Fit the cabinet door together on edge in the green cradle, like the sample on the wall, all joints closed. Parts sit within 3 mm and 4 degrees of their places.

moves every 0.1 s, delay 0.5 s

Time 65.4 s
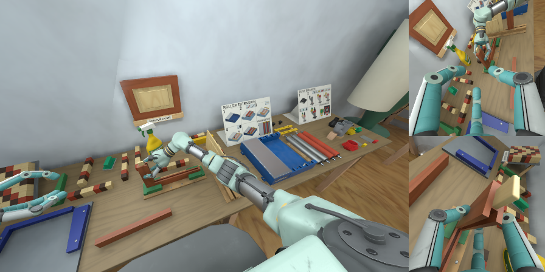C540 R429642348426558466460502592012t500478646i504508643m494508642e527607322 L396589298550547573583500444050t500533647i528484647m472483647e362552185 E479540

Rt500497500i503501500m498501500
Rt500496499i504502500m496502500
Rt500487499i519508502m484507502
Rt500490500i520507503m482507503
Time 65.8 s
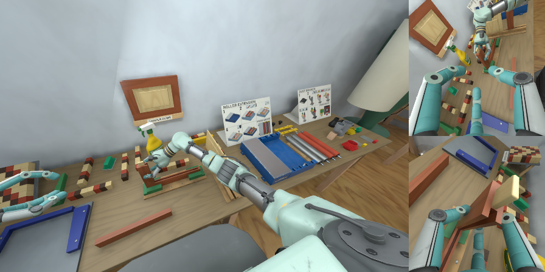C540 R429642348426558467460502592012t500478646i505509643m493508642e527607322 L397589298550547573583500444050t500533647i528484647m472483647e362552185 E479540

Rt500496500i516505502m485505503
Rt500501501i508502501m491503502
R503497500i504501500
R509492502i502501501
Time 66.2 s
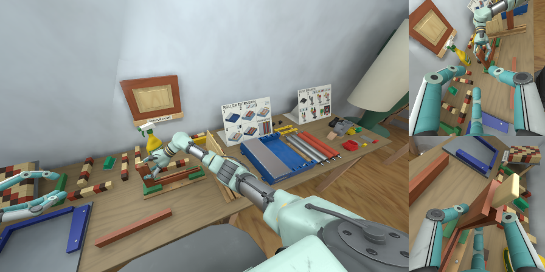C540 R429642348426558467460502592019t500474646i508510643m491510642e527607322 L397589298550547573583500444050t500533647i528484647m472483647e362552185 E479540

R517484506
R530474512i501500500
R542468518
R553466525
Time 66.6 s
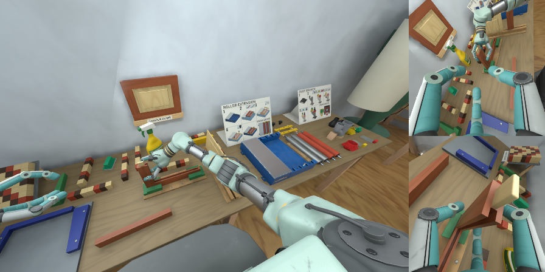C540 R429642348426558467460502592050t500465646i527517646m473517646e527607322 L397589298550547573583500444050t500533647i528484647m472483647e362552185 E479540

R559468530
R563473536500501500500
R564476539500502501500
R564479540
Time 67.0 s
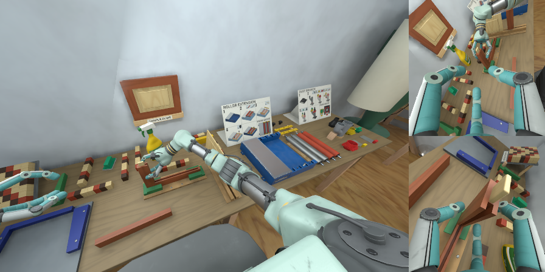C540 R433639350426558467460502592052t500466647i529518647m471517646e531606324 L397589298550547573583500444050t500533647i528484647m472483647e362552185 E479540

R565480540500502501500
R566479539
R568479536501502500500
R569479533
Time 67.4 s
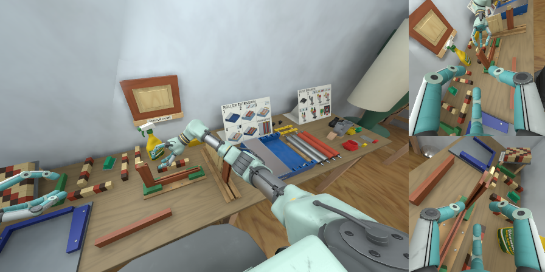C540 R449629359426558467460501592052t500466647i530517646m471517646e543602329 L397589298550547573583500444050t500533647i528484647m472483647e362552185 E479540

R571480529501502500500
R573482525
R575486520500501501500
R577491513500501501500
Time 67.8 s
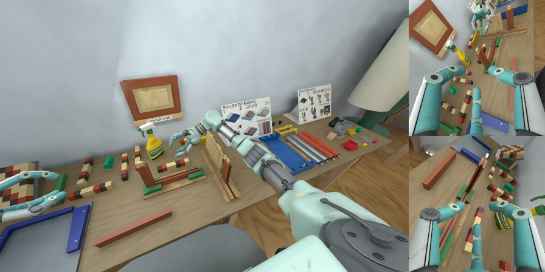C540 R471623373424558469463501593052t500466647i530517646m471517646e556594333 L396589298550547573583500444050t500533647i528484647m472483647e361552185 E479540

R578496506
R577503497500501500500
R576511489
R571520480500501500500
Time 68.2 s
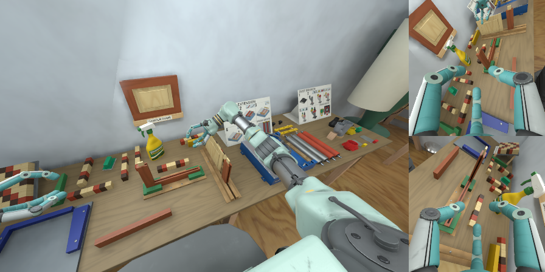C540 R489618381424558471464500593052t500466647i530517646m471517646e564589334 L396589298549547573583500444050t500533647i528484647m472483647e361552185 E479540

R566527472
R557531467
R548533465
R536529469
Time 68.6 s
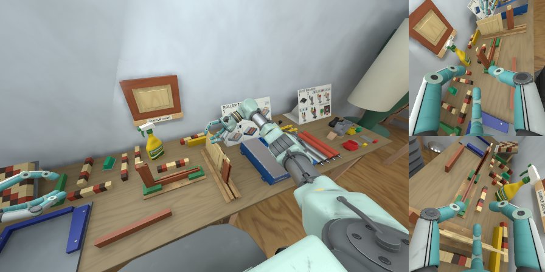C540 R512616385423557472465500594052t500466647i530517646m471517646e576586333 L396589298549547573583500444050t500533647i528484647m472483647e361552185 E479540

R525523475
R514513484
hold
hold
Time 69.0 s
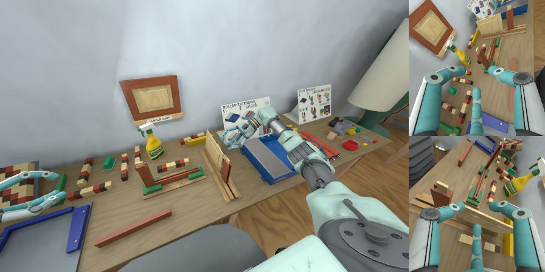C540 R533623378423557472466500594052t500466647i530517646m471517646e591590324 L396589298549547573583500444050t500533647i528484647m472483647e361552185 E479540

hold
hold
hold
hold
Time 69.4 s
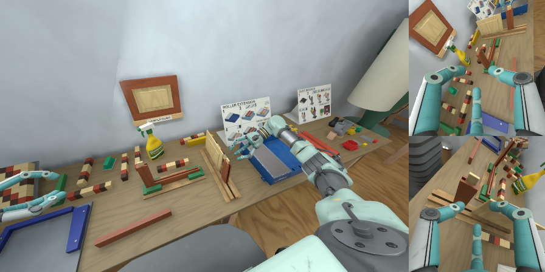C540 R542632370423557472466500594052t500466647i530517646m471517646e600594317 L396589298549547573583500444050t500533647i528484647m472483647e361552185 E479540

hold
R499499498
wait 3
R500499499
hold
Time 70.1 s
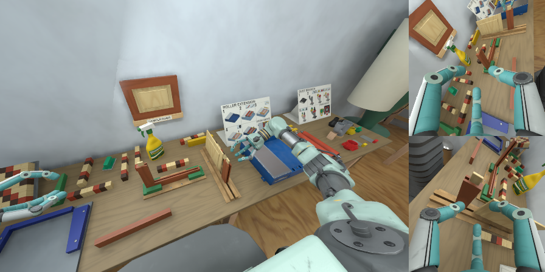C540 R543632369423557472466500594052t500466647i530517646m471517646e600594316 L396589298549547573583500444050t500533647i528484647m472483647e361552185 E479540

hold
Rt500489500i492495501m509494501
Rt500476501i493496502m507496502
Rt500476500i493496502m507496502
Rt500480499i493496501m507495501
Rt500486499i491495500m509494500
Rt500490499i490494498m510494498
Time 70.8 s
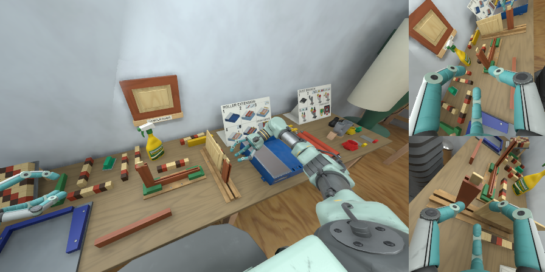C540 R543632369423557472466500594052t500466647i530517646m471517646e600594316 L396589298549547573583500444050t500533647i528484647m472483647e361552185 E479540

Ri491495498m508496498
hold
Rt500499500
hold
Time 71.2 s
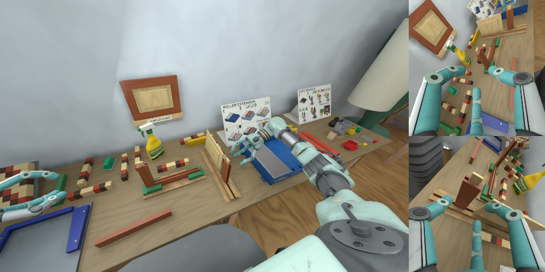C540 R543632369423557472466500594057t500440647i522513649m479512649e600594316 L396589298549547573583500444050t500533647i528484647m472483647e361552185 E479540

hold
R492504496500499500500
R484509494501498500500
R476516491
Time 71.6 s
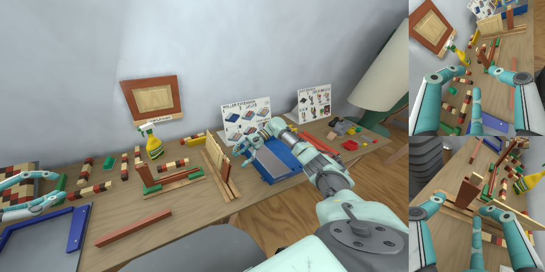C540 R543632369423557472466500594048t500430646i511507647m489507647e600594316 L396589298549547573583500444050t500533647i528484647m472483647e361552185 E479540

R474519490500498500500
R474519489
R476518489
R479516490
R482514491
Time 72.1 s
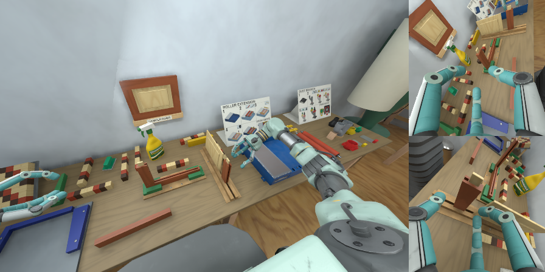C540 R540634368423557471465500594047t500429646i510506647m490506647e600595316 L396589298549547573583500444050t500533647i528484647m472483647e361552185 E479540

R486512490
R491509490
R495505491
hold
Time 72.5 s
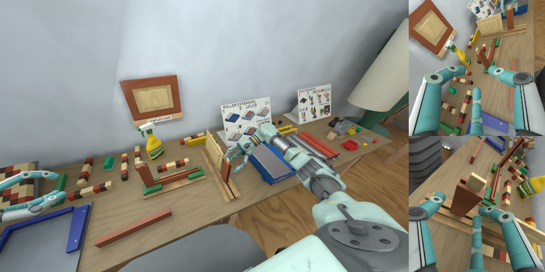C540 R532640365424557470464500593047t500429646i510506647m490506647e597599315 L396589298549547573583500444050t500533647i528484647m472483647e361552185 E479540

hold
hold
hold
Rt500515500i496497500m505497500
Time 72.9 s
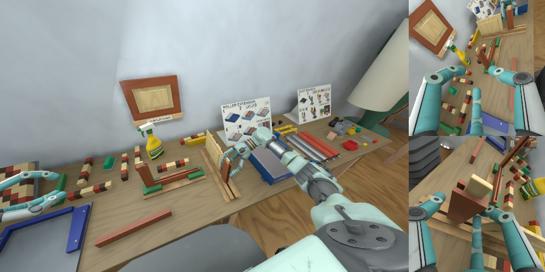C540 R528644362424557470464500593047t500429646i510506647m490506647e595603313 L396589298549547573583500444050t500533647i528484647m472483647e361552185 E479540

hold
Rt500512500i495497500m505497500
Rt500507500i496498500m504497500
Rt500506500
Rt500506500i492496495m508495495
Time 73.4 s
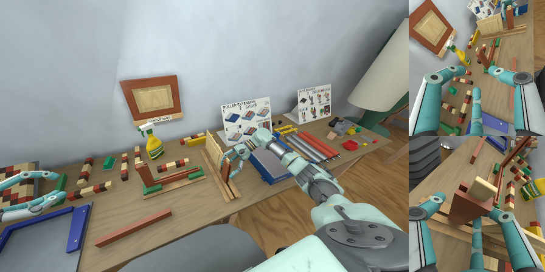C540 R527645362424557470464500593046t500430647i510506647m490506647e596603313 L396589298549547573583500444050t500533647i528484647m472483647e361552185 E479540

Rt500517498i480489485m520489485
Rt500528495i470483473m530483473
Rt500531494i469483471m532482470
Rt500531493i468482471m532482470
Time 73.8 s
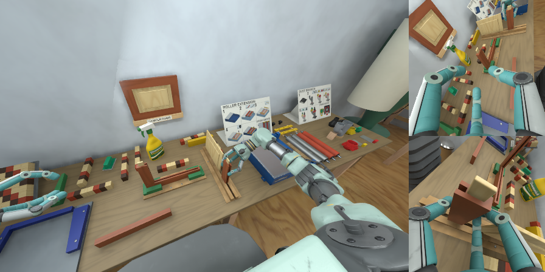C540 R527645362424557470464500593031t500445647i507504648m493504648e596603313 L396589298549547573583500444050t500533647i528484647m472483647e361552185 E479540

Rt500531494
hold
R500495499
R500490499
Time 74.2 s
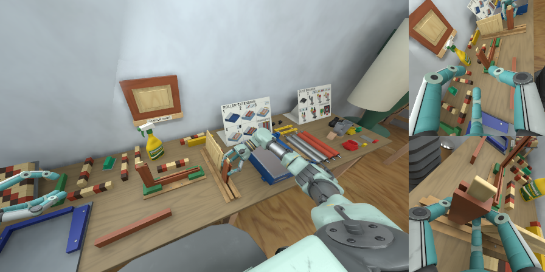C540 R528645362424557470464500593026t500447646i505502646m495502647e596603313 L396589298549547573583500444050t500533647i528484647m472483647e361552185 E479540

R501482499
R501474499e504492503
R501467499e506489504
R500461499e506487505
R500462499
R501468499
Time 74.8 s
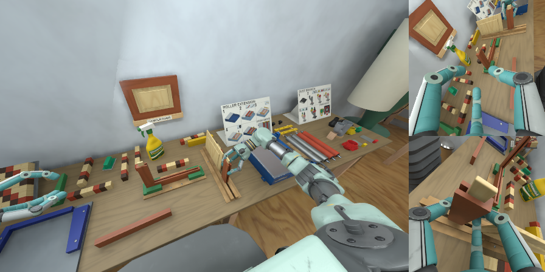C540 R527643362424557470464500593026t500448646i505502646m495502647e596603313 L396589298549547573583500444050t500533647i528484647m472483647e361552185 E479540

R501477499
R501486499500500500500
hold
hold
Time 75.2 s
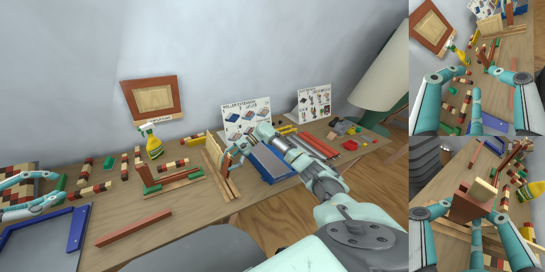C540 R527634362424557470464500593026t500448646i505502646m495502647e598600314 L396589298549547573583500444050t500533647i528484647m472483647e361552185 E479540

hold
hold
R496495497500504500500
R490492495500508500500
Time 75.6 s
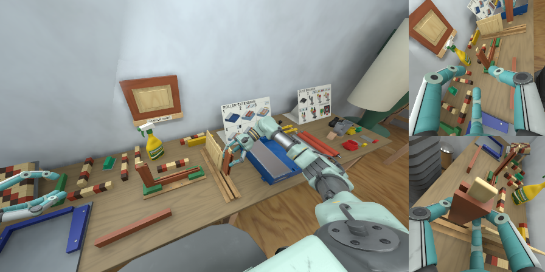C540 R528627362424557470464500593026t500448646i505502646m495502647e600597314 L396589298549547573583500444050t500533647i528484647m472483647e361552185 E479540

R484489493500515499500
R480487492500520500500
R478486493500524500500
R478488494500526500500
R480490496500526500500
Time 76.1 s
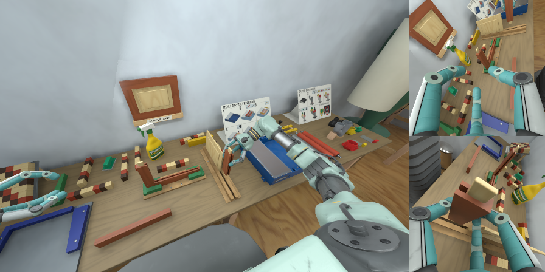C540 R527627362423557471465500594026t500448646i505502646m495502647e601596314 L396589298549547573583500444050t500533647i528484647m472483647e361552185 E479540

R482492497500527500500
R484494498500527500500e509505486
R486495499500527500500
R487497500500527500500
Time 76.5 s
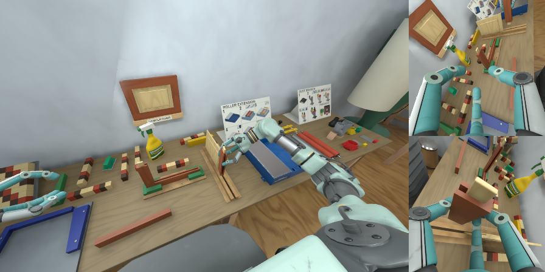C540 R521623361420558488485500599026t500448646i505502646m495502647e605597310 L396589298549547573583500444050t500533647i528484647m472483647e361552185 E479540

R488498501500526500500
R488499501500527500500
R488499502501527500500e486522496
R488500503501527500500e478529497
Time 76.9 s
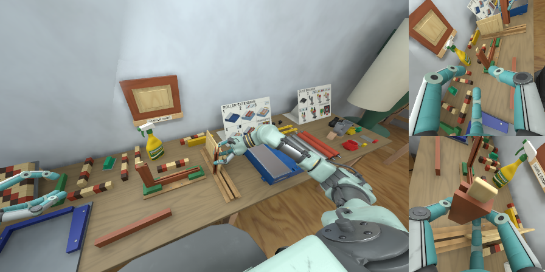C540 R515622361420559511514501599026t500448646i505502646m495502647e610598305 L396589298549547573583500444050t500533647i528484647m472483647e361552185 E479540

R487501505501527500500
R485502507500528500500
R482504508500528500500
R479506510500528501500
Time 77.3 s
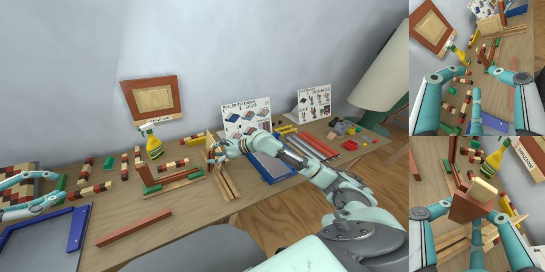C540 R511622362426560532540501591026t500448646i505502646m495502647e610600302 L396589298549547573583500444050t500533647i528484647m472483647e361552185 E479540

R475509512500527501500
R473513513500526500500
R473514513500524500500e426538495
R477513511500520500500e433533490
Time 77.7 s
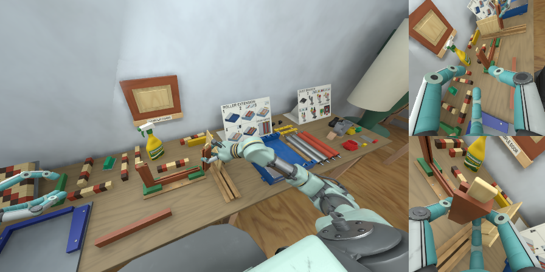C540 R507623364439560552564500577026t500448646i505502646m495502647e603609301 L396589298549547573583500444050t500533647i528484647m472483647e361552185 E479540

R482510508500515500500e444526488
R490507504500510500500
hold
hold
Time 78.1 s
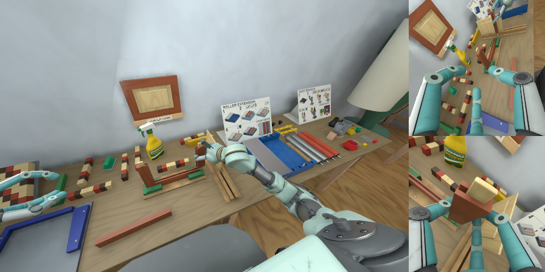C540 R500626369455560567583500555026t500448646i505502646m495502647e586621302 L396589298549547573583500444050t500533647i528484647m472483647e361552185 E479540

hold
hold
hold
hold
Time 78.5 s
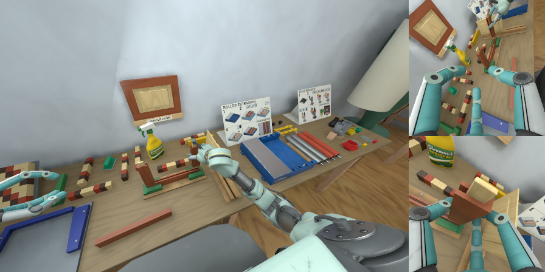C540 R495630371467560573591500541026t500448646i505502646m495502647e568630299 L396589298550547573583500444050t500533647i528484647m472483647e362552185 E479540

hold
hold
hold
hold
hold
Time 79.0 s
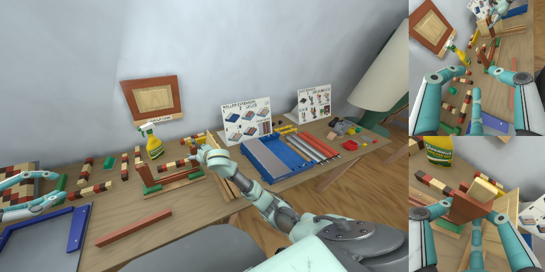C540 R494630372468560573592500540026t500448646i505502646m495502647e566631298 L396589298549547573583500444050t500533647i528484647m472483647e361552185 E479540

R502498500
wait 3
R502499500
R503501500501500499500
R503503500e496504495
R503505500e494506492
R502506500501500499500e492508490
R502506500e495506492
R501506499
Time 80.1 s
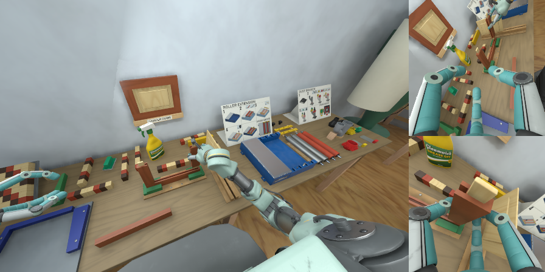C540 R495630372468560573592500540026t500448646i505502646m495502647e566631299 L396589298550547573583500444050t500533647i528484647m472483647e361552185 E479540

R502506499
R502506499
R502508499
R501499500500500500500
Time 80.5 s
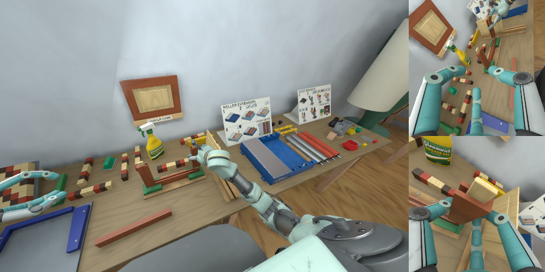C540 R495632372469559574592498540026t500448646i505502646m495502647e565632297 L396589298550547573583500444050t500533647i528484647m472483647e361552185 E479540

R502498500m531482471
hold
hold
hold
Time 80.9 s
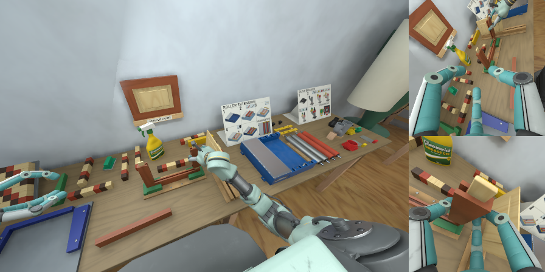C540 R495633372468559575592498540026t500448646i505502646m496502646e565634295 L396589298549547573583500444050t500533647i528484647m472483647e361552186 E479540

hold
R502494498
R502491499500501501500
R502490499
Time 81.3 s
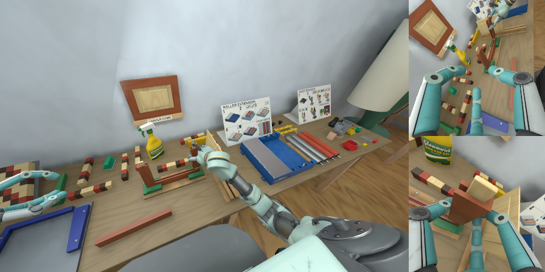C540 R495632372468559574592498540026t500448646i505502646m496502647e564634295 L396589298550547573583500444050t500533647i528484647m472483647e361552186 E479540

hold
R501496499
hold
hold
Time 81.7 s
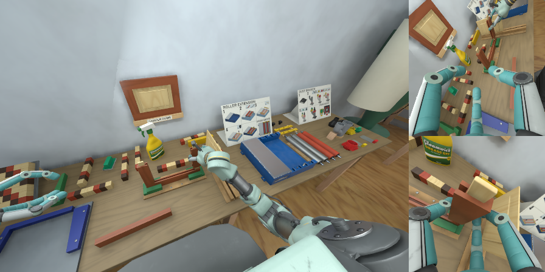C540 R495632372468559574592498540026t500448646i505502646m496502647e564634295 L396589298550547573583500444050t500533647i528484647m472483647e361552186 E479540

hold
hold
hold
hold
R501500499499500500500
